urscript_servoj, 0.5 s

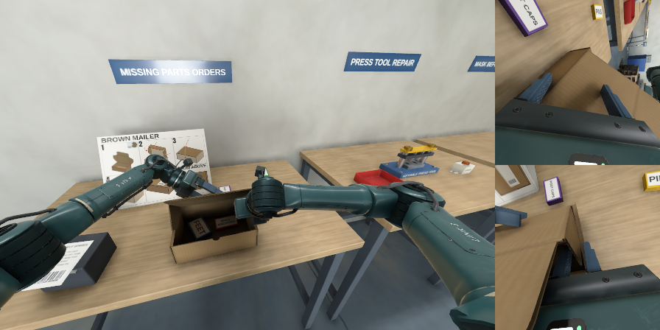R joints 74 40 -80 122 -137 89 80, 486 -120 111, 61 0 -79, -2 -100 -2, 24. L joints 77 14 -75 46 -55 75 -18, 583 -11 111, -16 -78 -60, -57 -42 70, 93. Torso joints 334. Base. Camera 118 -21 489, 85 -21 -48, -24 -97 0
servoj([1.3002, 0.6954, -1.3924, 2.1371, -2.3908, 1.5606, 1.4008]) # right
rq_move(199) # right
servoj([1.3451, 0.2451, -1.3146, 0.7985, -0.9666, 1.3105, -0.3057]) # left
rq_move(40) # left
set_torso([0.334])
set_base([0.000, 0.000, 0.0000])

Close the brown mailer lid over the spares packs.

servoj([1.3167, 0.7086, -1.3679, 2.2171, -2.3555, 1.6243, 1.4342]) # right
set_base([0.000, 0.000, 0.0001])
